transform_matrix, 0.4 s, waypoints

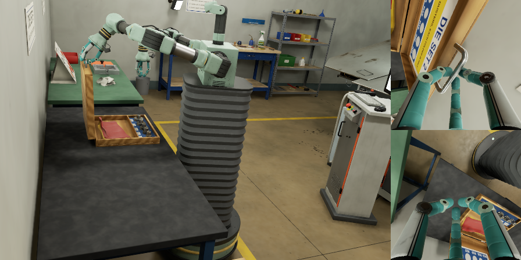R 441 -289 252, 0 1 -100, -25 97 1, 12, tips 0 -14 146, 12 7 147, -12 7 147. L 721 143 407, 61 15 -78, 17 94 31, 12, tips 0 14 146, 14 -8 147, -11 -6 146. Base. Camera 383 1931 761, -14 -92 -36, -99 11 10
right matrix: -0.969 -0.249 0.002 0.441 -0.249 0.969 0.006 -0.289 -0.003 0.005 -1.000 0.252; gripper: 0.012; thumb: 0.000 -0.014 0.146; index: 0.012 0.007 0.147; middle: -0.012 0.007 0.147
left matrix: -0.776 0.165 0.609 0.721 0.319 0.935 0.153 0.143 -0.544 0.313 -0.778 0.407; gripper: 0.012; thumb: 0.000 0.014 0.146; index: 0.014 -0.008 0.147; middle: -0.011 -0.006 0.146
base: 0.000 0.000 0.000

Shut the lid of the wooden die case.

right matrix: -0.969 -0.249 0.001 0.442 -0.249 0.969 0.007 -0.289 -0.003 0.006 -1.000 0.252; thumb: 0.000 -0.013 0.147; index: 0.013 0.007 0.147
left matrix: -0.783 0.169 0.598 0.715 0.317 0.936 0.151 0.141 -0.534 0.308 -0.787 0.406; gripper: 0.013; thumb: 0.000 0.014 0.147; index: 0.013 -0.007 0.146; middle: -0.012 -0.007 0.147
